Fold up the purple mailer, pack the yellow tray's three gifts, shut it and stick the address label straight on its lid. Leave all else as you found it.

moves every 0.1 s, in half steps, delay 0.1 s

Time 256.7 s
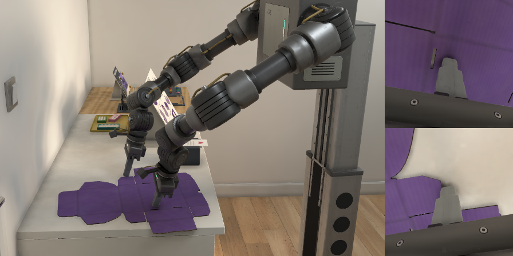C518 R438683671474596488477506597000e489593725 L470685612473593524479470593000e513583551

R501468480479500494500
R502470476479498494500
R503472472479498494500
R504476468479500494500
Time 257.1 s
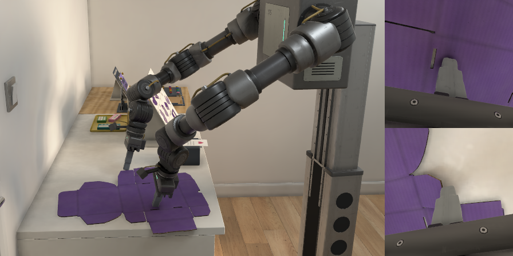C518 R439676668477594475478520595000e489591731 L470685612472593524479470593000e513583551

R506480462479500494500
R506490454485500496500
R506498448490500497500e497502481
R507504442494500498500
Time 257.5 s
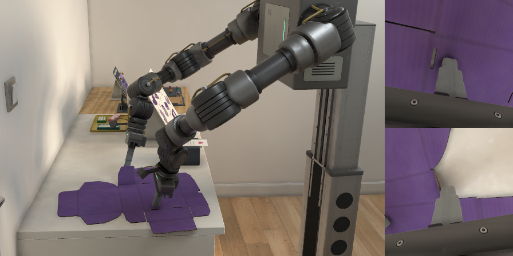C518 R441673658479592466478529593000e489592731 L470685612472593524479469593000e513583551

R508508440494500498500
R510514441495500497500
R509520444495500497500
R506530454
